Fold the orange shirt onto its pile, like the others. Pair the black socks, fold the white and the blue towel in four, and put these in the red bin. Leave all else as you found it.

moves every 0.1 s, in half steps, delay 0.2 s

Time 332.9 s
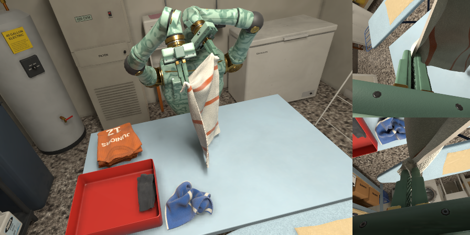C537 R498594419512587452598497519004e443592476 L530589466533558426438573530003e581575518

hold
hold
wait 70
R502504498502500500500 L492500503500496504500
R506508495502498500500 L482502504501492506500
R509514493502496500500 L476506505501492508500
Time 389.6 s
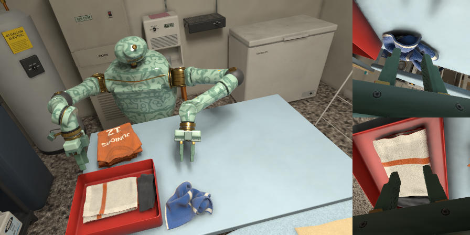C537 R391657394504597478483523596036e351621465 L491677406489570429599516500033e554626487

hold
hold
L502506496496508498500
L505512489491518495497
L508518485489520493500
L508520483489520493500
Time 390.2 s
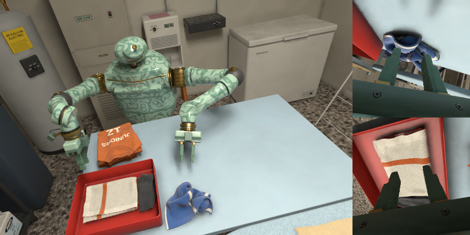C537 R391657394504597478483523596036e351621465 L491678405486568428599514494030e555627488

L508524483489520493500
L510524481487522493500
L510524479487522493500
L508524479487520493500
L506522481489520493500
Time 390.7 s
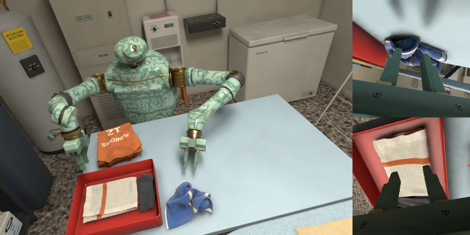C537 R391657394504597478483523596036e351621465 L494685399476562425597506475030e557632490

L506518481489518495500
L502516482494512497500
L498514482e488496481
L494510481
L492508481
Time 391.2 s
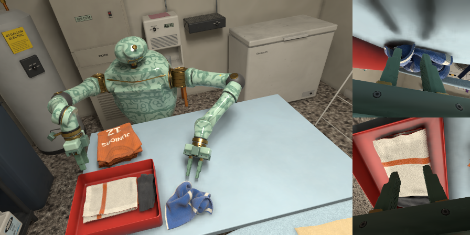C537 R391657394504597478483523596036e351621465 L495690394470558425593500462030e556634488

L490508485
L495506488
L495504492
L500500498
hold
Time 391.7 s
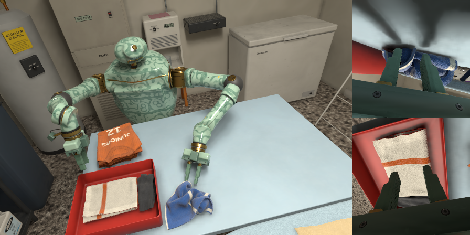C537 R391657394504597478483523596036e351621465 L493692390470558425593500463030e553634483

hold
L498498496
L495500490498500500497
L493500487
L492502485
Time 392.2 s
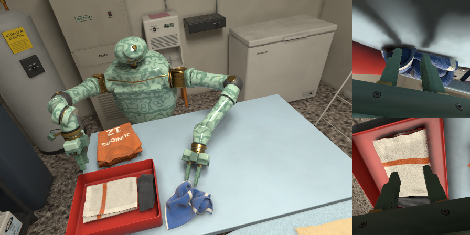C537 R391657394504597478483523596036e351621465 L493692389470558424593500463026e552634483

L493500487
L495500492
L498498496
hold
hold
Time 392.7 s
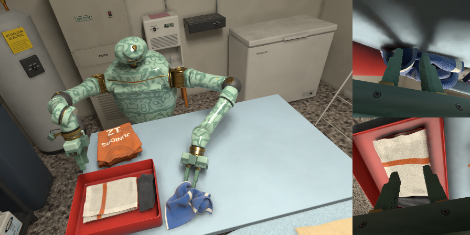C537 R391657394504597478483523596036e351621465 L491693386470557424593500463027e550634480

L500498502500500500494
hold
hold
hold
L498500502498500500493
hold
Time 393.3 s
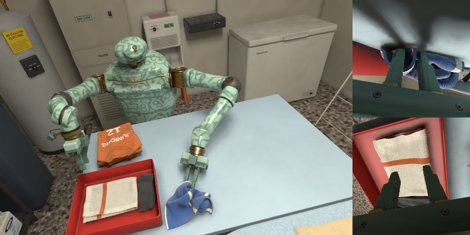C537 R391657394504597478483523596036e351621465 L491693386470558424593500463021e550634480

hold
hold
L500498500500500500493
L500498500500500500493
L500498502500500500495
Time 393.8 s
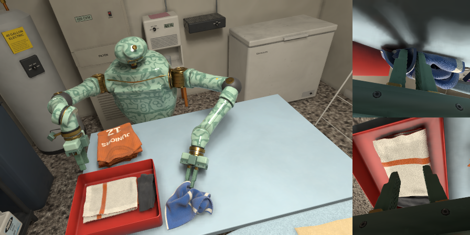C537 R391657394504597478483523596036e351621465 L491693386470557424593500463004e550635480

L500498502
hold
hold
L501490512501504490500
L502480522500508478500
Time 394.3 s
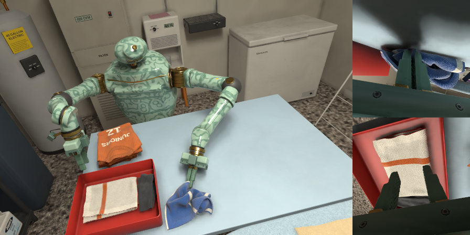C537 R391657394504597478483523596036e351621465 L491693386470557424593500463003e550634480

L501470530499512472500
L502466534499512472500e510480517
L502464538501512472500e514494521
L504466542501512472500e517496524
L504468542499512472500
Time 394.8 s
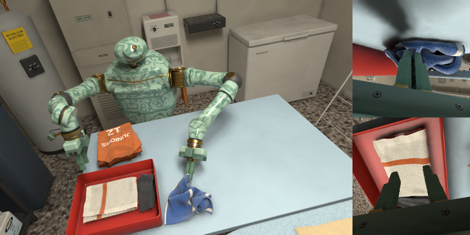C537 R391657394504597478483523596036e351621465 L492686393476563426587480455003e552629484

L504468542499510474500
L503474544506512477500
L505476546510514479500
L505476550512514481500
L505476552512514483500
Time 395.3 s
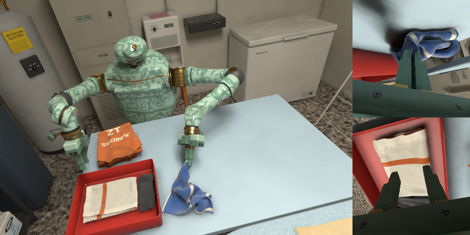C537 R391657394504597478483523596036e351621465 L493679404483570431575464444003e556626489

L507478552512514485500e512502523
L509480551512514483500
L509484551512514483500
L508484553512514483500
L509488551512514485500
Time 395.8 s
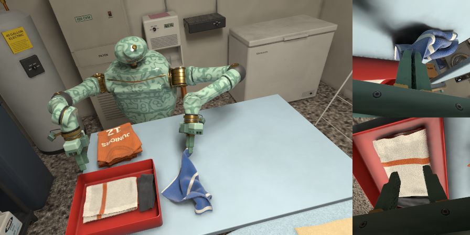C537 R391657394504597478483523596036e351621465 L494673418486579441561460432003e559625496

L513492549512514485500
L515498549513512489500
L517502548513510493500
L521508550514510495500
L523512550514510495500
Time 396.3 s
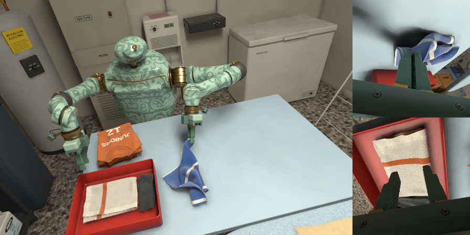C537 R391657394504597478483523596036e351621465 L498672431489587451548462421003e562626502

L525514550514510495500
L525514548515508494500
L525514546515508494500
L523514542515510494500
L520512534514510495500
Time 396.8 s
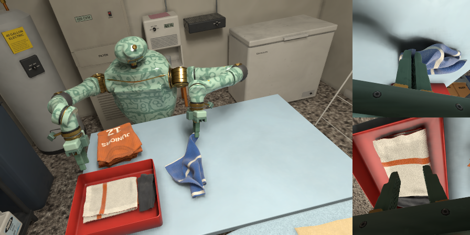C537 R391657394504597478483523596036e351621465 L504676443489592463539470413003e565633510

L515508527514508495500
L508504517510506497500
hold
hold
hold
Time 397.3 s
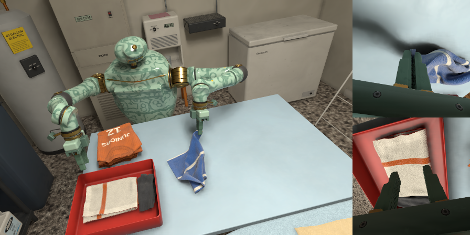C537 R391657394504597478483523596036e351621465 L507678449490596473533477408003e566635513

hold
L500500500
L496500498 B500501501
L488500497 B500503503
L481498496500502500500 B499504505
L475498493500504500500 B499506508
L467498489500506500500 B499508510
L461500488500506502500 B498510512
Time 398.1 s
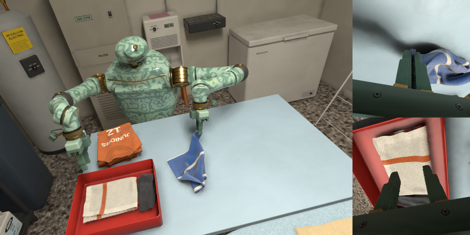C537 R394657393504597478482523596036e354621464 L507678449490596473533477408003e567632511

L456500487500506502500e483478456 B498511514
L450498485500506500500e480478448 B498512515
L444498484500508500500e474472444 B498513517
L440500482500508500500 B497514518
L438498480498508502500 B497515519
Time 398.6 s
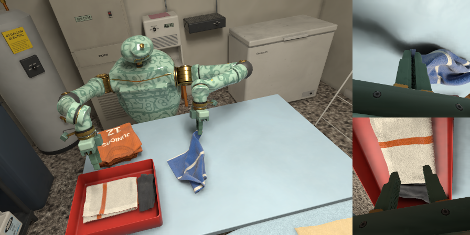C537 R408657392505597478477523595036e365621461 L507678449490596473533477408003e571625506

L434498481498508502500 B497516520
L431498479500508500500 B497517521
L433500479500510500500 B497517521
L431498479500510502500e454476443 B497517520
L433498479500508502500e452478445 B497516520
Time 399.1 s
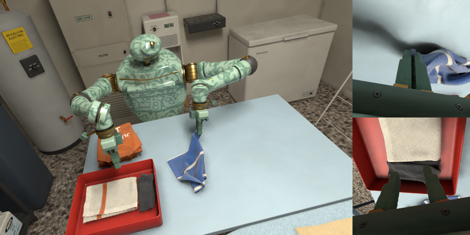C537 R430657392507597478470523593036e382621457 L507678449491596473533477408003e574618500

L434498481500508500500e452480447 B497516520
L438500482500508500500e455488450 B498515519
L440498482498508500500e457488456 B498514518
L444500482500508500500e460490460 B498513517
L450498485500506502500 B498512516
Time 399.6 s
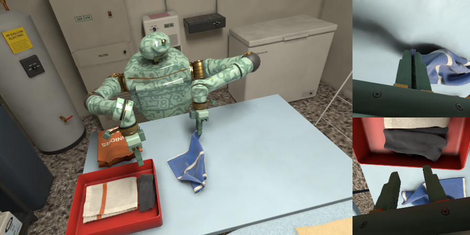C537 R451657393508597479464523590036e398621455 L506678449490596473533477408003e575613497

L455496489500506502500 B498511514
L461498488498506500500 B498510512
L467498489 B498508510
L475500493500502500500 B499506507
L483498496 B499504505
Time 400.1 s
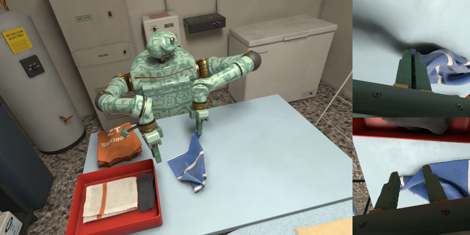C537 R466657395509597479459523588036e409621454 L506678449490596472533477408003e575612496

L490500499500502500500
hold
L498498502
hold
hold
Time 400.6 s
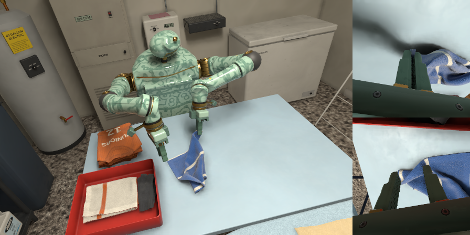C537 R469657396510597479458523588036e411621454 L506678449490596472533477408003e575612496

hold
hold
R501508514502500502500
R505516526506500503503
R508524535508502503500
R508526541508502503500
